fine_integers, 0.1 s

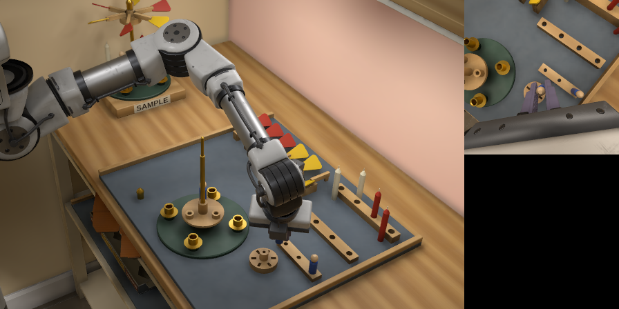R 645 -338 86, 27 30 -91, 76 -65 1, 15. Base. Camera 69 -1061 973, 43 67 -60, 85 -52 2
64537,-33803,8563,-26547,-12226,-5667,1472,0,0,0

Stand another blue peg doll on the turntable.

60380,-30937,9459,-27269,-10696,-5866,0,-20,1,-1
